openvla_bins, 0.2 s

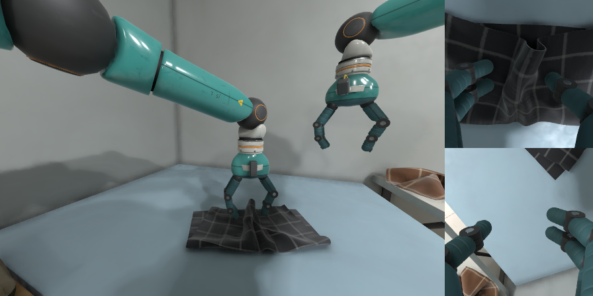R 288 -11 349, 1 99 14, -70 -9 70, 59, tips 0 -39 146, 12 38 147, -12 38 147. L 67 155 369, 1 99 14, 100 -2 1, 56, tips 0 38 146, 12 -35 147, -12 -36 147. Base. Head -5 8. Camera 197, 0 -99 -14

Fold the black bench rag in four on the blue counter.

128 128 128 128 128 128 121 128 128 128 128 128 128 128 128 128 129 127 130 128 128 128 114 128 128 128 128 128 128 128 128 128 128 128 128 128 128
